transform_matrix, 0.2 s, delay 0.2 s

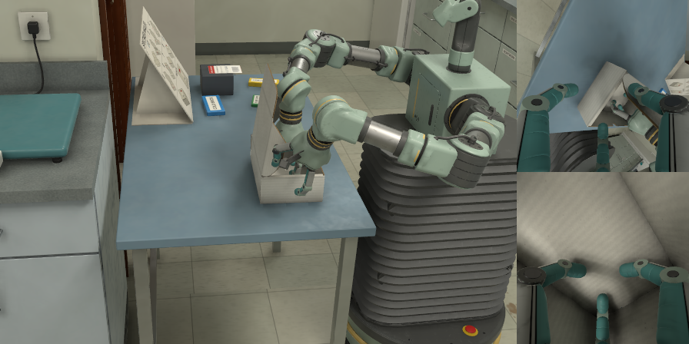R 518 83 5, 3 0 -100, 30 -95 1, 52, tips 0 -34 134, 30 17 135, -29 17 134. L 544 308 123, 20 -53 -83, 87 -29 40, 82, tips 0 50 147, 42 -24 147, -42 -24 147. Base. Camera 852 1620 867, -14 -86 -49, -99 15 3
right matrix: 0.953 0.303 0.027 0.518 0.303 -0.953 -0.002 0.083 0.025 0.010 -1.000 0.005; gripper: 0.052; thumb: 0.000 -0.034 0.134; index: 0.030 0.017 0.135; middle: -0.029 0.017 0.134
left matrix: 0.452 0.870 0.196 0.544 0.796 -0.294 -0.529 0.308 -0.402 0.395 -0.826 0.123; gripper: 0.082; thumb: 0.000 0.050 0.147; index: 0.042 -0.024 0.147; middle: -0.042 -0.024 0.147
base: 0.000 0.000 0.000

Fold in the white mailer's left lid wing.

right matrix: 0.952 0.305 0.037 0.519 0.306 -0.952 -0.002 0.082 0.034 0.013 -0.999 -0.006; gripper: 0.053; thumb: 0.000 -0.034 0.135; middle: -0.031 0.019 0.139
left matrix: 0.450 0.823 0.346 0.519 0.868 -0.313 -0.385 0.253 -0.208 0.474 -0.856 0.127; gripper: 0.079; thumb: 0.000 0.046 0.147; index: 0.042 -0.024 0.146; middle: -0.042 -0.024 0.146
